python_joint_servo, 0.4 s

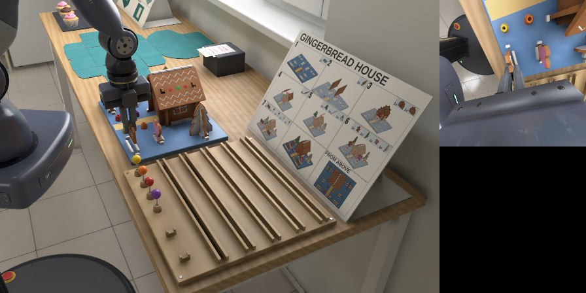R joints -39 34 121 0 25 97, 290 185 64, 0 0 -100, 86 52 0, 7. Torso joints 521. Base. Camera 578 -691 620, -6 82 -57, 100 8 1
arm.servo_j([-0.673, 0.585, 2.109, 0.008, 0.444, 1.695])
arm.gripper.move(0.007)
torso.move(0.521)
base.move(0.000, 0.000, 0.000)

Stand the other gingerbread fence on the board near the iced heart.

arm.servo_j([-0.667, 0.585, 2.109, 0.009, 0.445, 1.687])
